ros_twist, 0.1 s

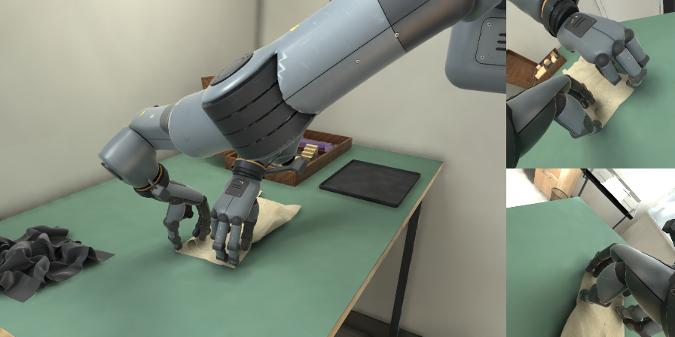R 425 142 800, 0 1 -100, -7 100 1, 36, tips 17 21 123, 26 73 124, 6 73 124, -13 40 66. L 529 158 800, -2 -5 -100, 21 98 -5, 36, tips 17 -21 123, 26 -73 124, 6 -73 124, -13 -40 67. Base. Camera 42 745 1224, 48 -81 -34, -85 -52 4

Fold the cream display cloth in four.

right_twist: {linear: {x: 0.001, y: 0.001, z: -0.006}, angular: {x: 0.00, y: 0.00, z: 0.00}}
right_gripper: {position: 0.036}
right_thumb: {thumb_x: 0.000, thumb_y: 0.000, thumb_z: 0.000}
right_index: {index_x: 0.000, index_y: 0.000, index_z: 0.000}
right_middle: {middle_x: 0.000, middle_y: 0.000, middle_z: 0.000}
right_ring: {ring_x: 0.000, ring_y: 0.000, ring_z: 0.000}
left_twist: {linear: {x: 0.001, y: 0.000, z: -0.011}, angular: {x: 0.00, y: 0.00, z: 0.00}}
left_gripper: {position: 0.036}
left_thumb: {thumb_x: 0.000, thumb_y: 0.000, thumb_z: 0.000}
left_index: {index_x: 0.000, index_y: 0.000, index_z: 0.000}
left_middle: {middle_x: 0.000, middle_y: 0.000, middle_z: 0.000}
left_ring: {ring_x: 0.000, ring_y: 0.000, ring_z: 0.000}
cmd_vel: {linear: {x: 0.000, y: 0.000}, angular: {z: 0.00}}
